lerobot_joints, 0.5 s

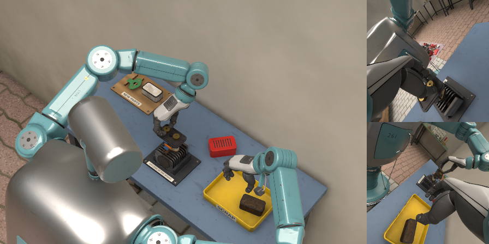R joints 118 66 -91 110 127 -74 -47, 439 -227 182, 0 1 -100, -1 100 1, 53, tips 15 13 125, 21 81 125, 4 80 126. L joints 125 7 -112 71 143 -109 -136, 456 76 168, 0 0 -100, 96 -27 0, 16, tips 15 -28 124, 21 -59 126, 4 -60 125. Torso joints 208. Base. Camera -411 -739 1680, 48 41 -78, 66 -75 1
{"right_j1.pos": 117.7, "right_j2.pos": 66.3, "right_j3.pos": -90.8, "right_j4.pos": 110.3, "right_j5.pos": 127.0, "right_j6.pos": -73.8, "right_j7.pos": -47.0, "right_grip.pos": 55, "right_thumb_x.pos": 14.9, "right_thumb_y.pos": 12.6, "right_thumb_z.pos": 124.5, "right_index_x.pos": 20.7, "right_index_y.pos": 80.6, "right_index_z.pos": 125.5, "right_middle_x.pos": 3.7, "right_middle_y.pos": 80.5, "right_middle_z.pos": 125.6, "left_j1.pos": 125.2, "left_j2.pos": 7.3, "left_j3.pos": -111.5, "left_j4.pos": 71.1, "left_j5.pos": 142.5, "left_j6.pos": -108.8, "left_j7.pos": -135.6, "left_grip.pos": 17, "left_thumb_x.pos": 15.2, "left_thumb_y.pos": -28.1, "left_thumb_z.pos": 124.5, "left_index_x.pos": 21.2, "left_index_y.pos": -58.6, "left_index_z.pos": 125.7, "left_middle_x.pos": 4.1, "left_middle_y.pos": -59.9, "left_middle_z.pos": 125.3, "t1.pos": 208.3, "forward.pos": 0.0, "left.pos": 0.0, "turn_left.pos": 0.0}

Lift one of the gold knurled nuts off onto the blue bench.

{"right_j1.pos": 117.8, "right_j2.pos": 66.4, "right_j3.pos": -90.7, "right_j4.pos": 110.4, "right_j5.pos": 127.1, "right_j6.pos": -73.9, "right_j7.pos": -46.9, "right_grip.pos": 55, "right_thumb_x.pos": 15.0, "right_thumb_y.pos": 12.4, "right_thumb_z.pos": 124.5, "right_index_x.pos": 20.6, "right_index_y.pos": 80.8, "right_index_z.pos": 125.5, "right_middle_x.pos": 3.7, "right_middle_y.pos": 80.6, "right_middle_z.pos": 125.6, "left_j1.pos": 123.3, "left_j2.pos": 29.8, "left_j3.pos": -104.8, "left_j4.pos": 90.7, "left_j5.pos": 143.6, "left_j6.pos": -75.3, "left_j7.pos": -77.0, "left_grip.pos": 0, "left_thumb_x.pos": 17.2, "left_thumb_y.pos": -49.3, "left_thumb_z.pos": 117.9, "left_index_x.pos": 19.9, "left_index_y.pos": -46.2, "left_index_z.pos": 120.7, "left_middle_x.pos": 4.7, "left_middle_y.pos": -49.9, "left_middle_z.pos": 122.4, "t1.pos": 207.6, "forward.pos": 0.0, "left.pos": 0.1, "turn_left.pos": 0.0}
